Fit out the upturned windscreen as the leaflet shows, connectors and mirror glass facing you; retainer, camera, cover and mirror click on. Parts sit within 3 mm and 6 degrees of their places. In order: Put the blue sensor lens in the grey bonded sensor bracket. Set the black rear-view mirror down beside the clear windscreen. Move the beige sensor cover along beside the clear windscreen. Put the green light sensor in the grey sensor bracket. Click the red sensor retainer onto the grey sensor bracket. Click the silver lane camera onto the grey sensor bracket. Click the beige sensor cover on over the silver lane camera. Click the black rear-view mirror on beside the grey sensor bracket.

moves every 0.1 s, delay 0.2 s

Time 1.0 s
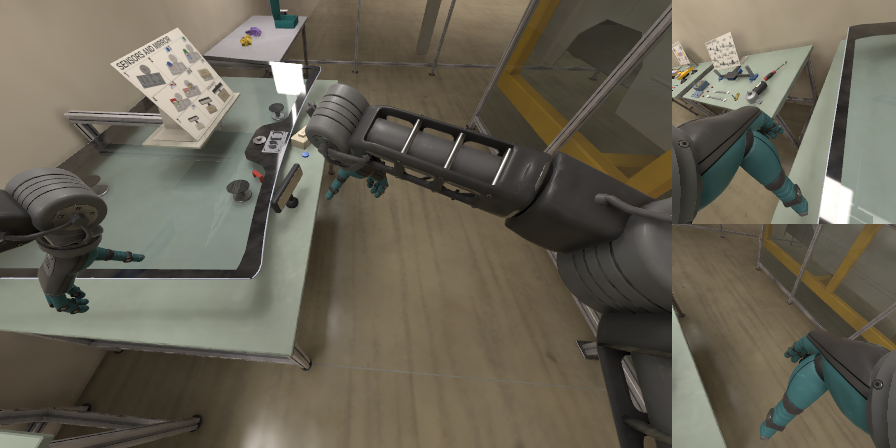C553 R510594344474596509587519545096t515488623i521606624m504606625r487607622e573548273 L384610296500598519572486568096t515512623i521394624m504394625r487393622e370529226

hold
R500498500 L500498500
R500492500e500492500 L500492500e500492500
R500484500e500484500 L500484500e500484500
R500477500e500478500 L500477501e500478500
R500474500e499477500 L500474500e500477499
R500474500e499476500 L500474500e500477499
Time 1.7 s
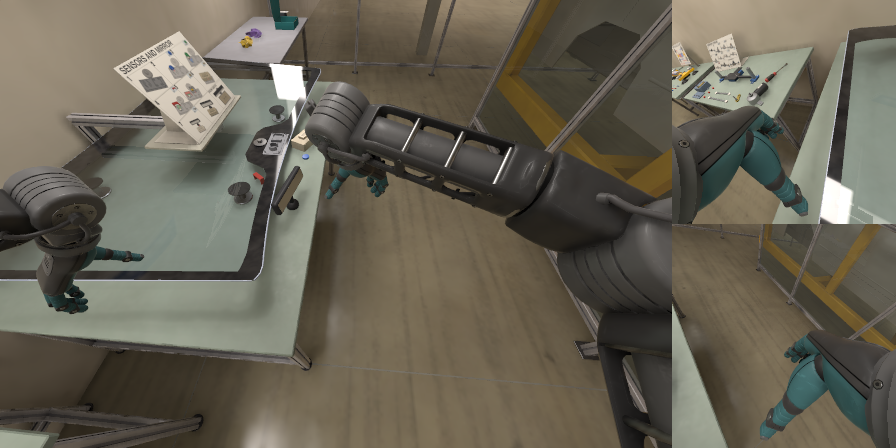C553 R510593344474596509587519545096t515488623i521606624m504606625r487607622e573547273 L384609296500598519572486568096t515512623i521394624m504394625r487393622e370529226

R500477500e499477500 L500476500e500477499
R500479500e500478500 L500479500e500478500
R500479500e500479500 L500480500e500478500
R500479500e500479500 L500479500e500479500
R500480500e500479500 L500479500e500479500
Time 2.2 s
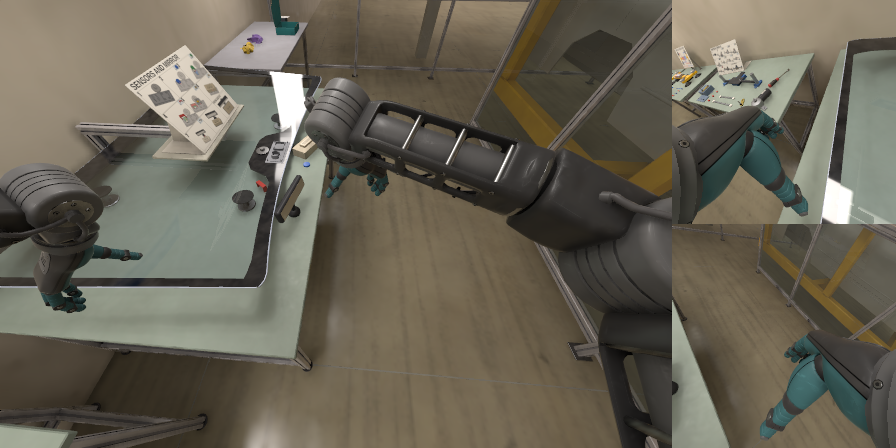C553 R510592344474596509587519545096t515488623i521606624m504606625r487607622e573547273 L384608296501598520572486568096t515512623i521394624m504394625r487393622e370529226

R500481500e500479500 L500480500e500479500
R500485500e501482501 L500485500e500481502
R500491500e501489501 L500492500e499488502
hold
hold
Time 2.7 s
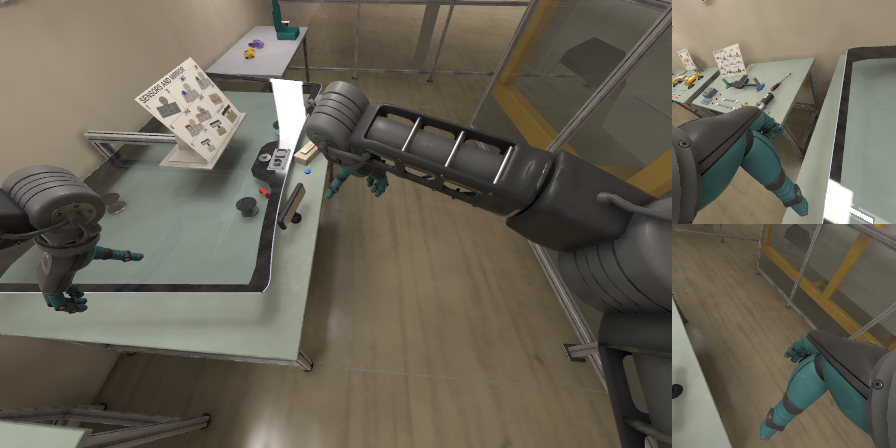C553 R510594344474596509587519545096t515488623i521606624m504606625r487607622e573548273 L384610296500598519572486568096t515512623i521394624m504394625r487393622e370529226

hold
hold
hold
R500500500 B502500502
B506500507
B513500513
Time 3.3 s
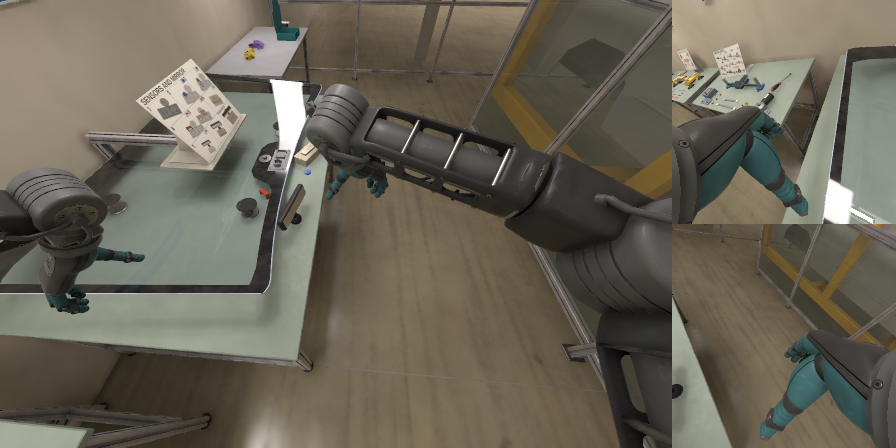C553 R510594344474596509587519545096t515488623i521606624m504606625r487607622e573548273 L384610296500598519572486568096t515512623i521394624m504394625r487393622e370529227

B520500519
B526499526
B532499532
B537498537
B543497542
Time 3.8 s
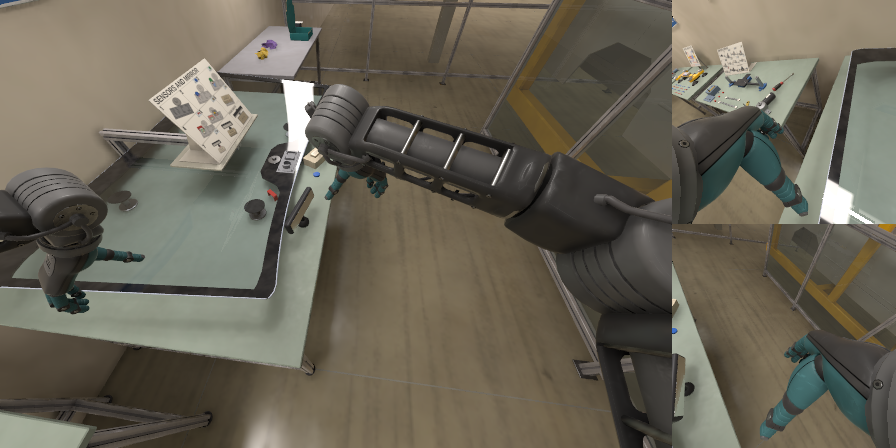C553 R510594344474596509587519545096t515488623i521606624m504606625r487607622e572548276 L384610296501598520572486568096t515512623i521394624m504394625r487393622e370529227

B549495547
B554492551
B558489555
B562487559
B565483562
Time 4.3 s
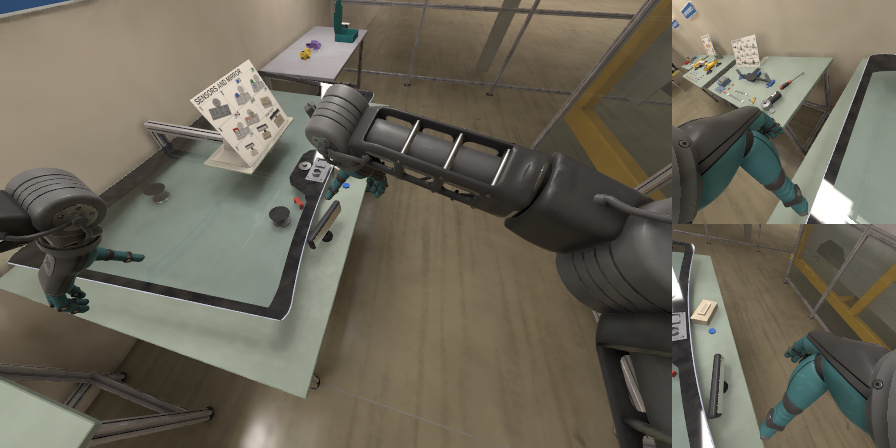C553 R510594344474596509587519545096t515488623i521606624m504606625r487607622e572548278 L384610296501598520572486568096t515512623i521394624m504394625r487393622e370530227

B567479564
B568476565
B568472566
B567468567
B565465566
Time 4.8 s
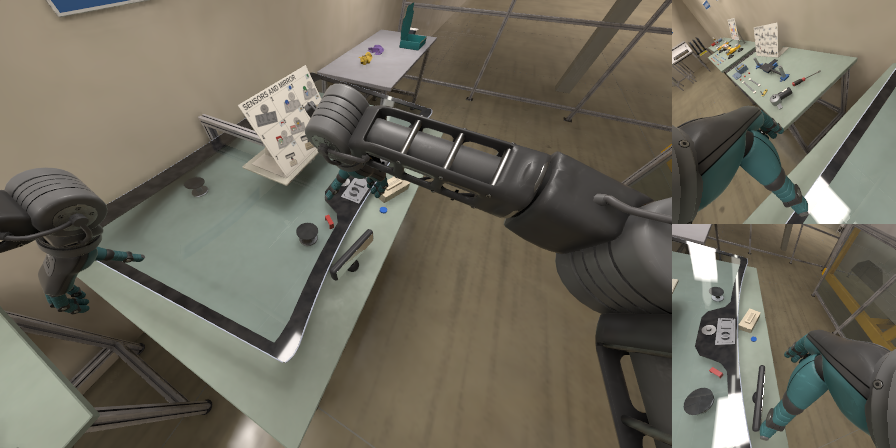C553 R510594344474596509587519545096t515488623i521606624m504606625r487607622e573548278 L384610296501598520572486568096t515512623i521394624m504394625r487393622e371530226

B562462565
B558460564
B555459563
B550459560
B545460557
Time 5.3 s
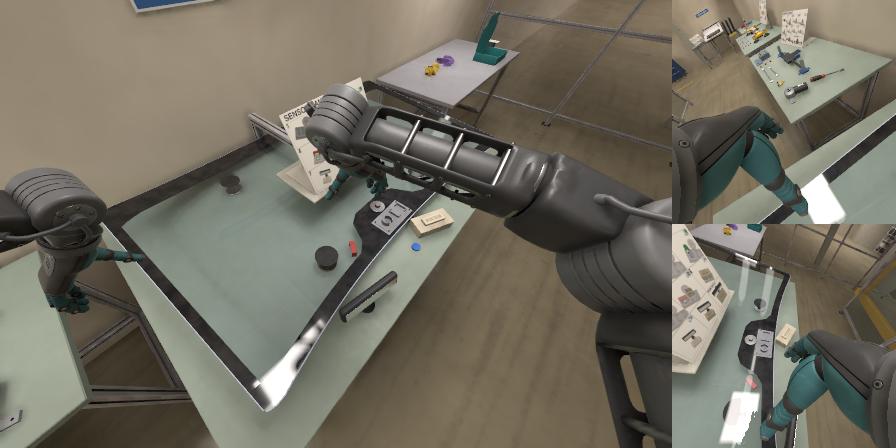C553 R510594344474596509587519545096t515488623i521606624m504606625r487607622e573548277 L384610296501598520572486568096t515512623i521394624m504394625r487393622e371530226

B540461553
B534463548
B529466544
B525469539
B520473534
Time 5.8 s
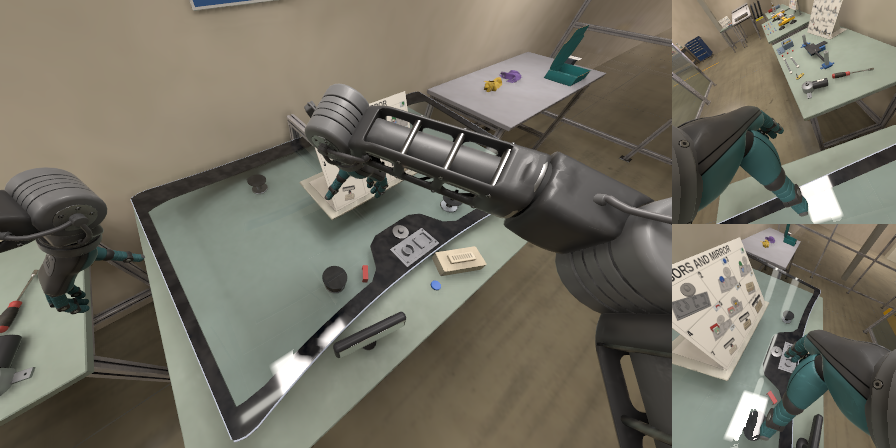C553 R511594344474596509587519545096t515488623i521606624m504606625r487607622e573548275 L384610296501598520572486568096t515512623i521394624m504394625r487393622e371530226

B516477527
B512482522
B508487516
B505493509
hold
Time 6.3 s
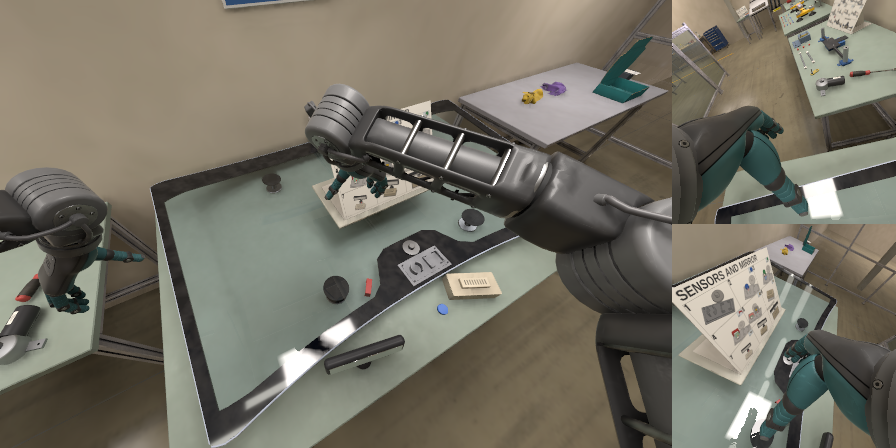C553 R510594344474596509587519545096t515488623i521606624m504606625r487607622e573548273 L384610296501598520572486568096t515512623i521394624m504394625r487393622e370530226

hold
hold
hold
hold
hold
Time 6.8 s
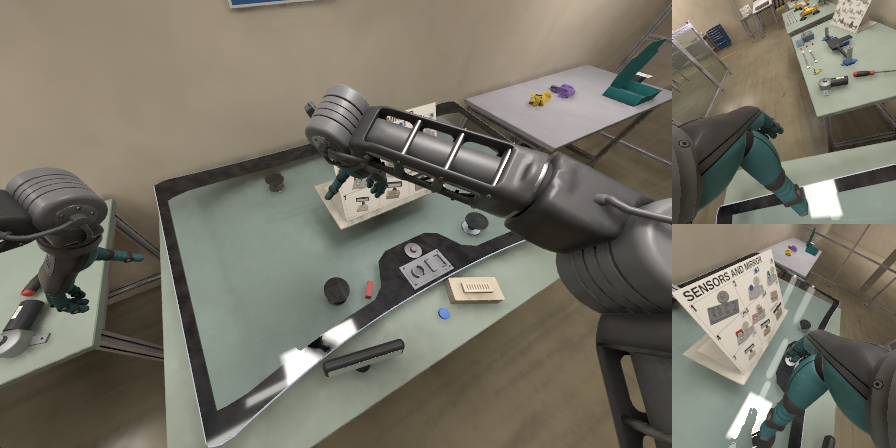C553 R510594344474596509587519545096t515488623i521606624m504606625r487607622e573548273 L384610296500598519572486568096t515512623i521394624m504394625r487393622e370529227

Ri499500500m500490500r500497501
Ri497500500m500466493r500476499
Ri495500500m501445471r501442481
Ri495500500m502452457r502441455
Rm502474462r503463450
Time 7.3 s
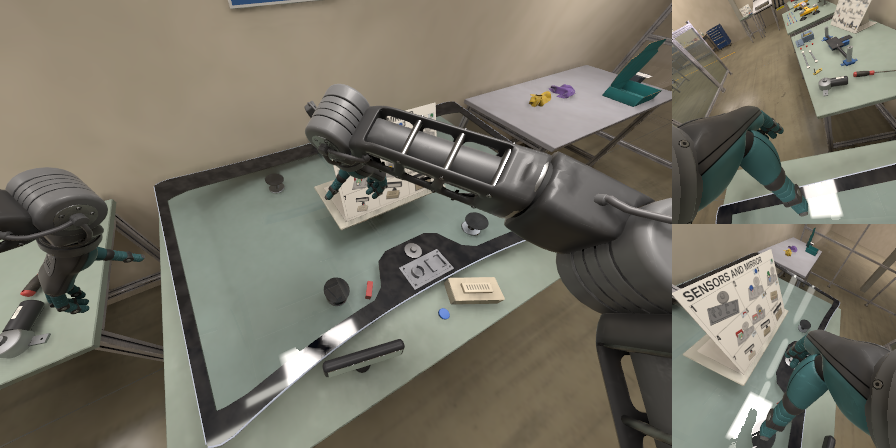C553 R510594344474596509587519545084t515488623i518605624m505569616r487576619e573548273 L384610296500598519572486568096t515512623i521394624m504394625r487393622e370529226

Rm501492480
Rm500498493
Rm500500495r500500494
Rr500501496
L499501500500499500500
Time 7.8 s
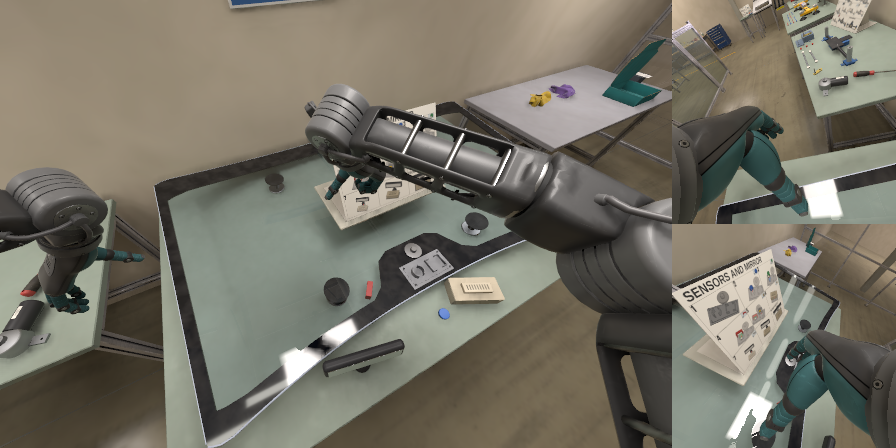C553 R510594344474596509587519545072t515488623i515605624m506543577r490540569e573548273 L384610296500598519572486568096t515512623i521394624m504394625r487393622e370529227

L498502500501497499500
L496504499503494497500
L495506499505491495500
L494509499506489494500
L493512499506486493500e486520489
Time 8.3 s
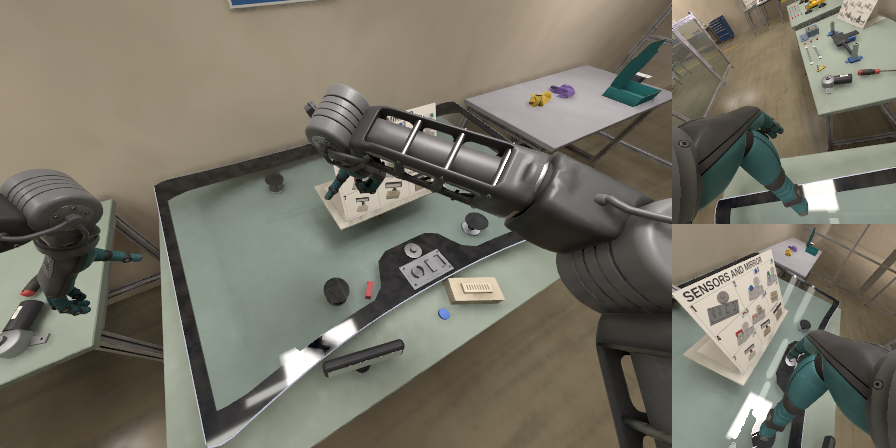C553 R510594344474596509587519545072t515488623i515605624m506544575r490540566e573548273 L383611296503597523566481573096t515512623i521394624m504394625r487393622e368532225

L494516499507484491500e485525488
L496519500507482490500e485528488
L500522501507480488500e485533489
L505526503507478487500e486538492
L511529505506477486500e488541494
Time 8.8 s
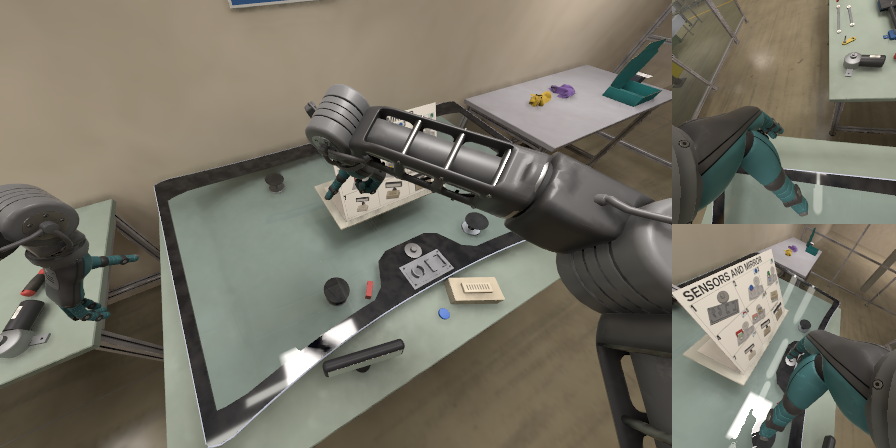C553 R510594344474596509587519545072t515488623i515605624m506544575r490540566e573548273 L381620297509592537536462585096t515512623i521394624m504394625r487393622e360545218

L518531507504477484500e490545497
L526531511503478483500e493549503
L535531514501479482500e497548509
L545530517499479482500e500548513
L554527518497481482500e506548520
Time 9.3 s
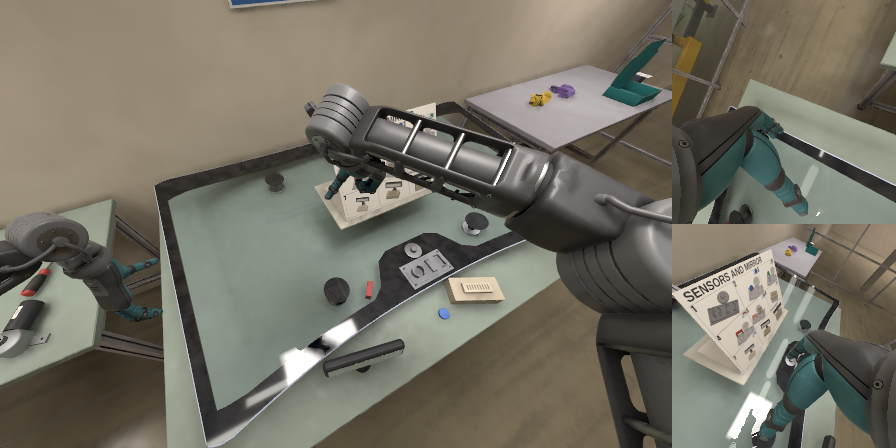C553 R510594344474596509587519545072t515488623i515605624m506544575r490540566e573548273 L393636302517586549487453587096t515512623i521394624m504394625r487393622e356570219

L563521521496483483500e511545527
L570516520494485484500e516541532
L577510519493488484500e520536536
L581504517492490486500e524530539
L583499513491493488500e528524542
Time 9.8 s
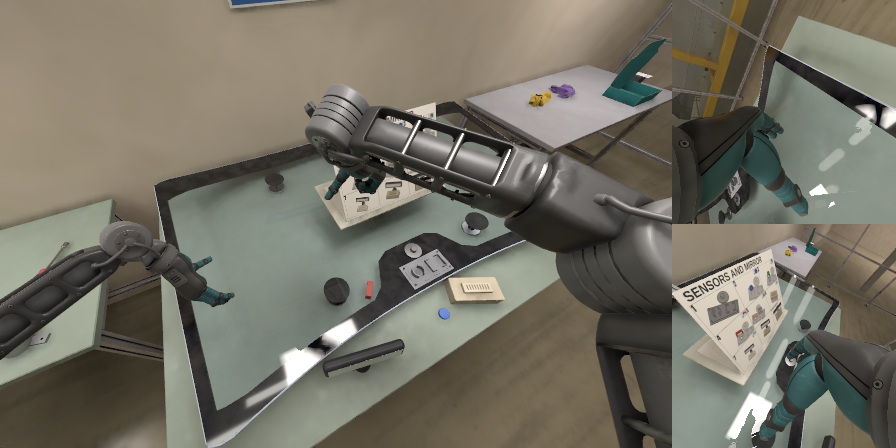C553 R510594344474596509587519545072t515488623i515605624m506544575r490540566e573548273 L428646312528584547449471581096t515512623i521394624m504394625r487393622e363593234

L584494509491496490500e531518543
L583491505492498492500e534512543
L580488500493499494500e535506541
L575487495493500496500e535500538
L569487492494500498500e535496535
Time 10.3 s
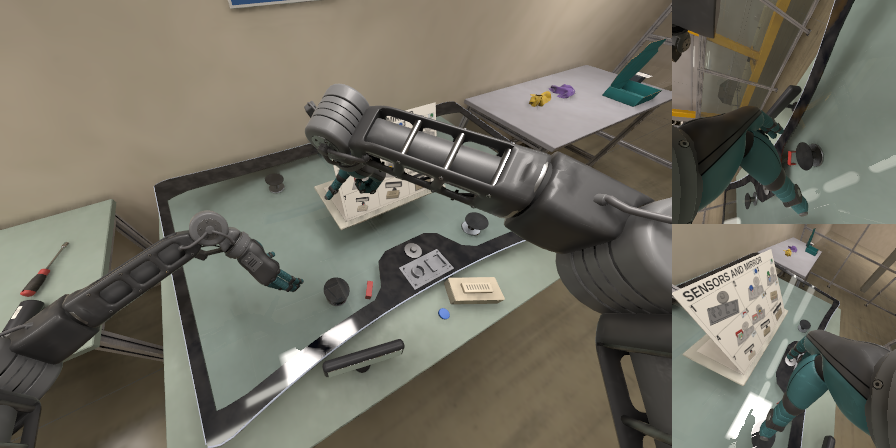C553 R510594344474596509587519545072t515488623i515605624m506544575r490540566e573548273 L472643316538585536440493580096t515512623i521394624m504394625r487393622e380602256

L563487489495501500500e534492532
L556487487496501501500e532489528
L549489486496501501500e530488524
L541491487497501502500e527488520
L534493487498501502500e524489516
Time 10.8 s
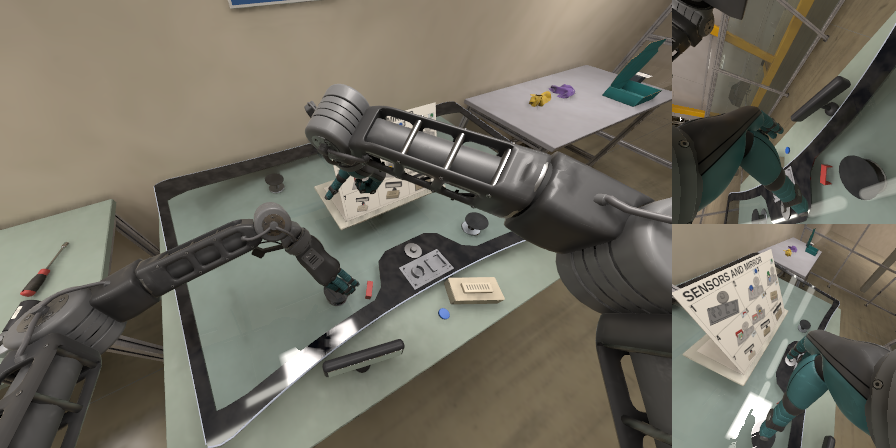C553 R510594344474596509587519545072t515488623i515605624m506544575r490540566e573548273 L504637310538588528441500581096t515512623i521394624m504394625r487393622e398597273

L528494488498501502500e520491512
L521496491499500502500e515491509
L515498493499500502500e512493507
L509498496e507495504
hold
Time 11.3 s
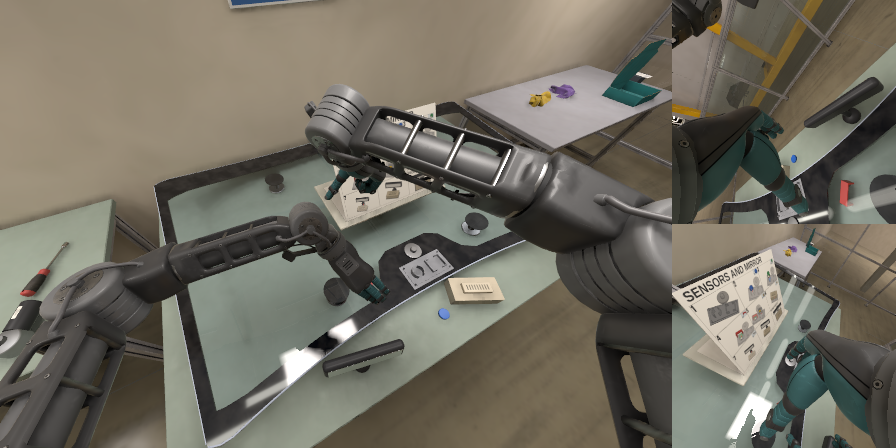C553 R510594344474596509587519545072t515488623i515605624m506544575r490540566e573548273 L518634304534591525442500581096t515512623i521394624m504394625r487393622e408592279

hold
hold
L500500499
hold
L499504505
L497514518
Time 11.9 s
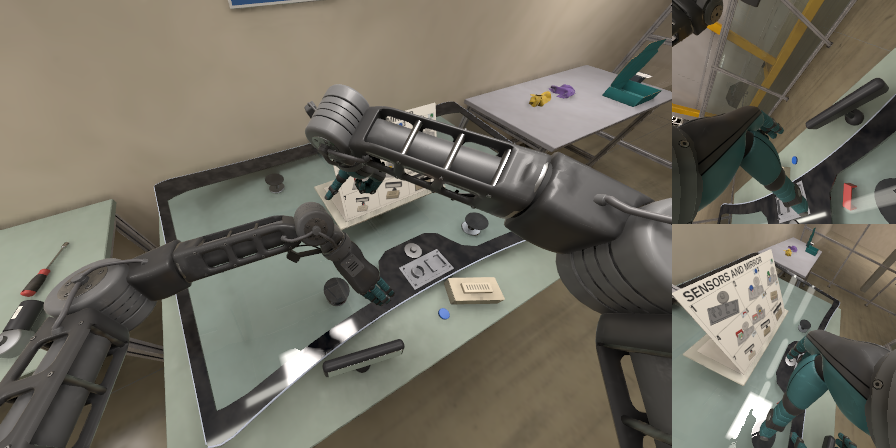C553 R510594344474596509587519545072t515488623i515605624m506544575r490540566e573548273 L519634303534591524442500581096t515512623i521394624m504394625r487393622e409592280

L496527524
L497542516501501500500
L499552505
L500555500
L500552500
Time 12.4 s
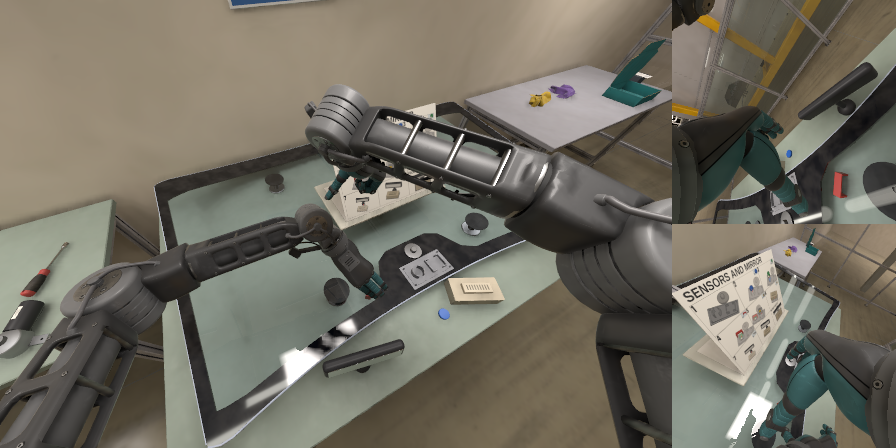C553 R510594344474596509587519545072t515488623i515605624m506544575r490540566e573548273 L518648311535591524442500582096t515512623i521394624m504394625r487393622e412599279

L499547500
L500536500
L500518500500499500500
L500505501
hold
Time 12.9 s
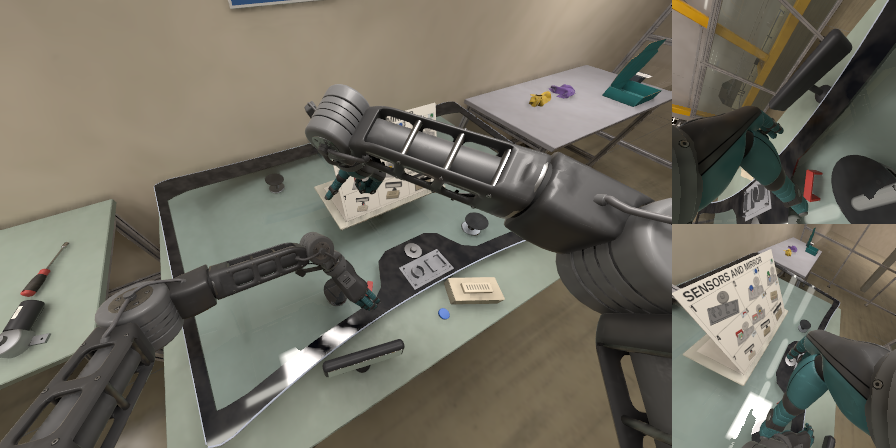C553 R510594344474596509587519545072t515488623i515605624m506544575r490540566e573548273 L518671311535591525442500582096t515512623i521394624m504394625r487393622e415608276

hold
hold
hold
hold
R509511496499493498500t500503501i500494501
R519521492498486497500t500512502i500483502
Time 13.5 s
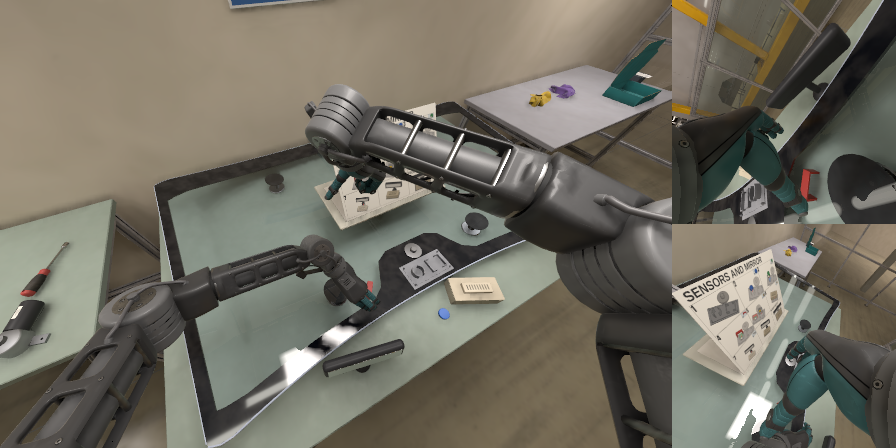C553 R510594344474596509587519545072t515488623i515605624m506544575r490540566e573548273 L518672311534591525442500581096t515512623i521394624m504394625r487393622e415608276

R524526490497482496500t500511501i500484501
R524526490497482496500t500512500i500487500
R523527490497483496500t500509500i500490500
R523526490497483496500t500511500i500494500
R523526490498482495500t500504500i500496500
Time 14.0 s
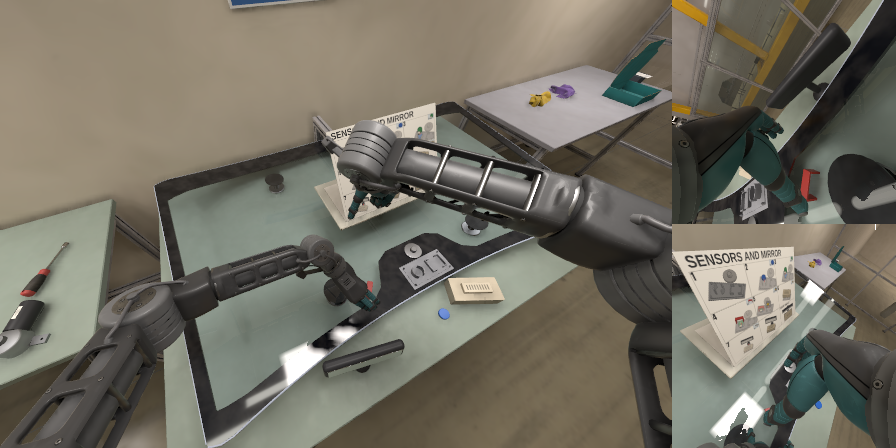C553 R522607338480598498571517568046t515503624i515585625m506544575r490540566e588552270 L518672311534591525442500581096t515512623i521394624m504394625r487393622e415608276

R522527490498482495500t500516499i501484498m500500498r500500498
R522527490498483495500t500503500i500499500m500499500r500499500
R522527490499483495500t500502500
R523527490499483495500m500500501r500500501
R523528489499483495500
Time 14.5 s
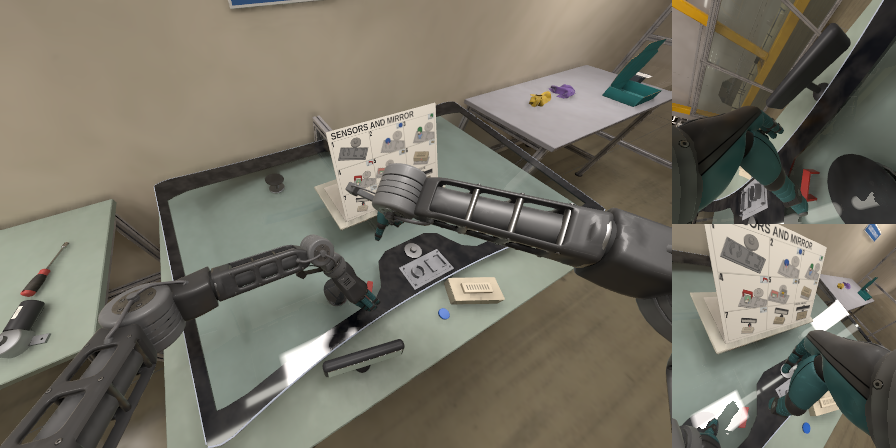C553 R534621333491599490547513587032t515514625i515578625m506543574r490540566e602557265 L518672311534591525442500581096t515512623i521394624m504394625r487393622e415608276

R522528489500482495500
R522528490500482496500
R523528490500483495500
R523528489501483495500
R522528489501483495500
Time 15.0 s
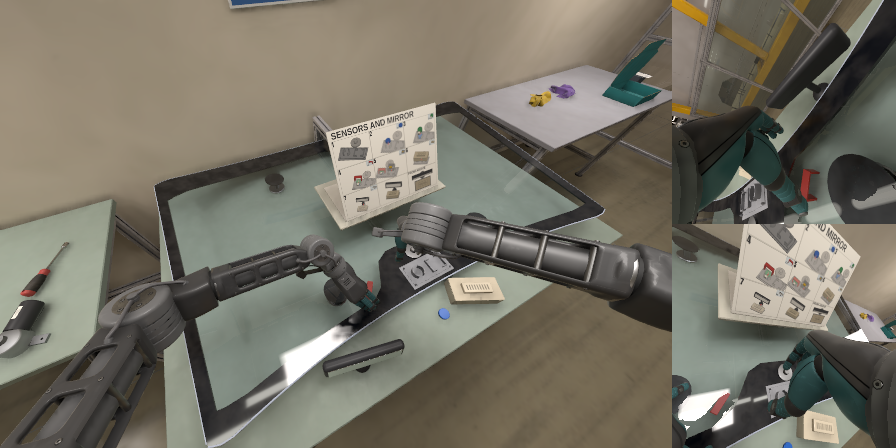C553 R547636327504599488518511598034t515513625i515580625m506544575r490540566e613563257 L518672311534591525442500581096t515512623i521394624m504394625r487393622e415608276

R523529488501483496500
R522529489502483496500
R523529489502483496500
R523529488502482495500
R523529488503482496500e515507481
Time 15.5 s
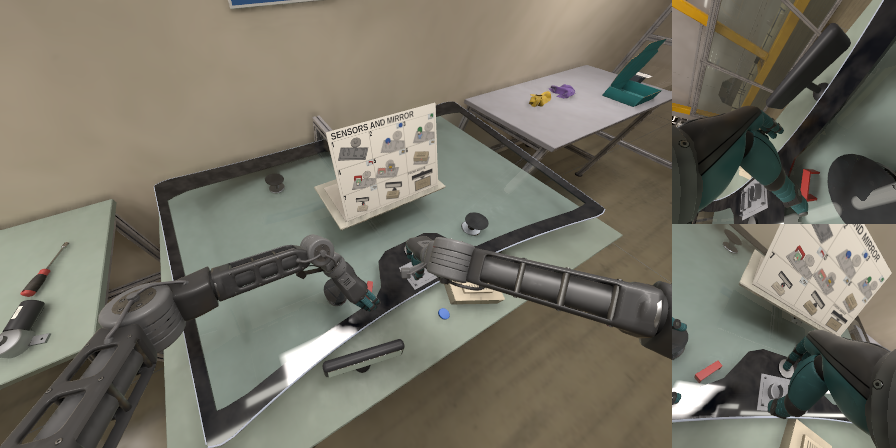C553 R559651321515599494487508599034t515513625i515580625m506544575r490540566e623569248 L518672311534591525442500581096t515512623i521394624m504394625r487393622e415608276

R522529488503483496500
R523530488503483496500
R523530489503483496500
R523530488504483497500e513516477
R524530488504483497500e512517477
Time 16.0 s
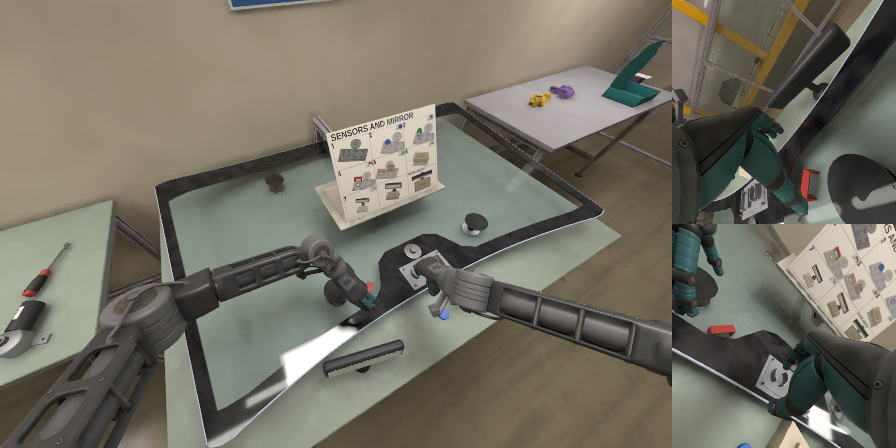C553 R571668315523597506456505590034t515513625i515580625m506544575r490540566e630574238 L518673311534591525442500581096t515512623i521394624m504394625r487393622e415608276

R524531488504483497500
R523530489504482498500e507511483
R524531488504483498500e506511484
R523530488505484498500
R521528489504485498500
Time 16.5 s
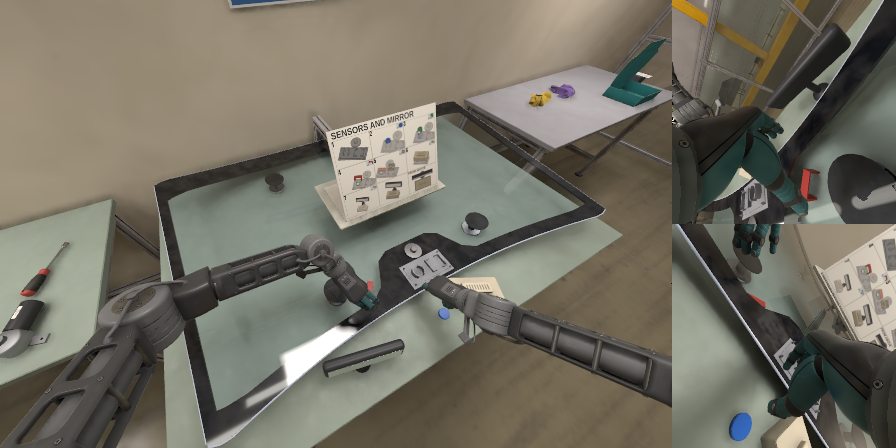C553 R584683309524595521430502572034t515513625i515580625m506544575r490540566e634581228 L518672311534591525442500581096t515512623i521394624m504394625r487393622e415608276

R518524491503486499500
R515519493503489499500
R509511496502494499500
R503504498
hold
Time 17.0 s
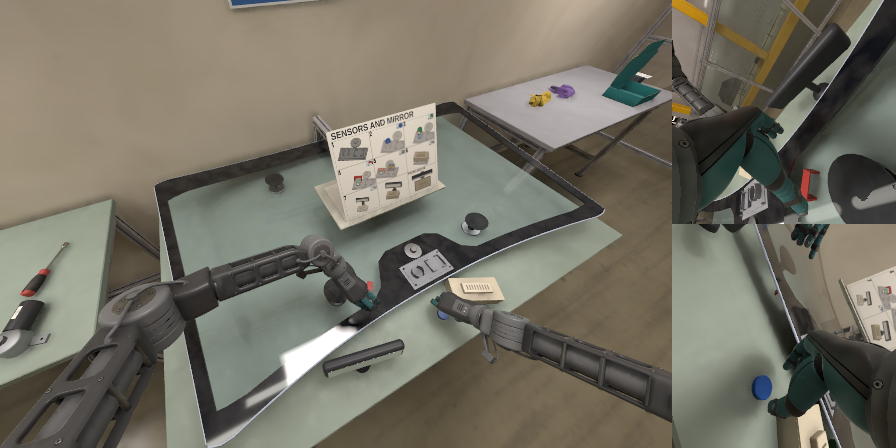C553 R593694305521593531417500555034t515513625i515580625m506544575r490540566e635584225 L518672311534591525442500581096t515512623i521394624m504394625r487393622e415608276

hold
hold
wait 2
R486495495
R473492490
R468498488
